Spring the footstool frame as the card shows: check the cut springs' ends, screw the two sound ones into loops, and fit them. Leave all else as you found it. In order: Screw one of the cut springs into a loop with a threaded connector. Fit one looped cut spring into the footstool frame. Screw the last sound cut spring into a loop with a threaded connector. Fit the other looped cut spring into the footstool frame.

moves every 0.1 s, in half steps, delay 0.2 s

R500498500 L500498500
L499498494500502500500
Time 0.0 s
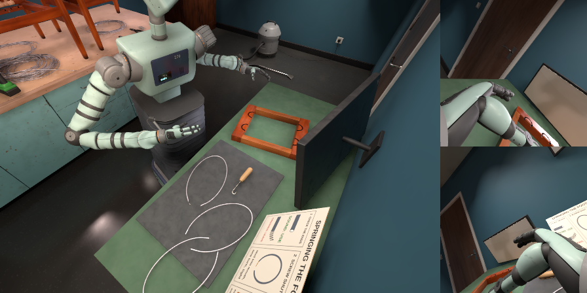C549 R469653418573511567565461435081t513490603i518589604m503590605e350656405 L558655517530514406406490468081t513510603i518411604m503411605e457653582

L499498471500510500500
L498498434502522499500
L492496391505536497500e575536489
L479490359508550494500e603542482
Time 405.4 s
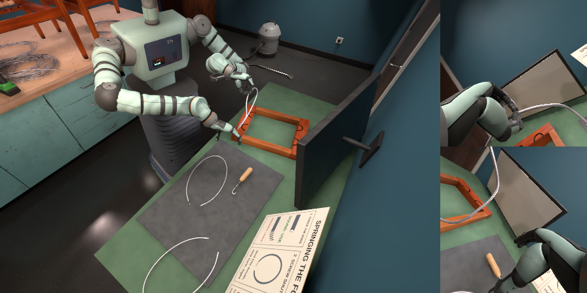C549 R509658402519598494593480470081t513489603i517589604m503590606e410599395 L533631447545579458422557525000t514468592i516457593m505462552e529646527

B494509497
B494509497
B494508497
B495508497
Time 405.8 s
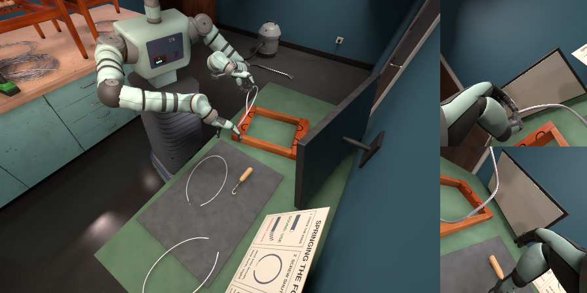C549 R510658406519598493593480469081t513489603i517589604m503590606e410599400 L533631451544579458422557526000t514468592i516457593m505462552e531646530

B495508498
B495508498
B495508497
B495507498
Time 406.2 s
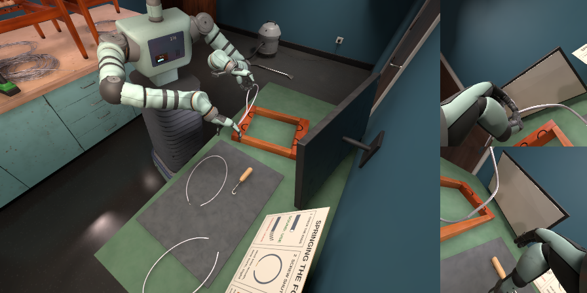C549 R510658410519598493593480468081t513489603i517589604m503590606e411599404 L534631454544579458422557526000t514468592i516457593m505462552e532646533

B496506498
B497505498
B497505498
B497504499
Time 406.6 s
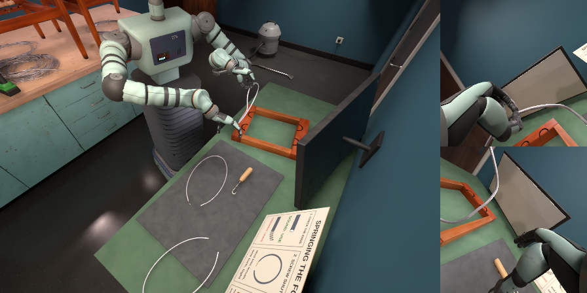C549 R511658413519598493592480468081t513489603i517589604m503590606e411599408 L535631457544579457422557527000t514468592i516457593m505462552e533646536

B498503499
B499502499
B499502500
hold
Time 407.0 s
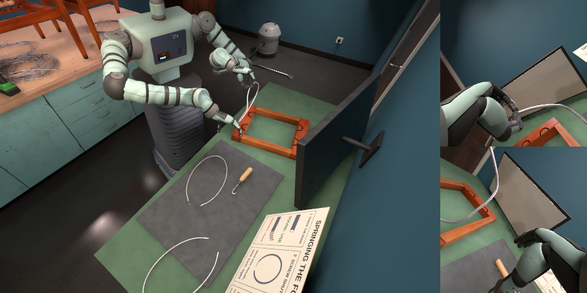C549 R511658415519598493592480467081t513489603i517589604m503590606e411599410 L535631459543579457423557527000t514468592i516457593m505462552e534646538

hold
hold
hold
B499501499
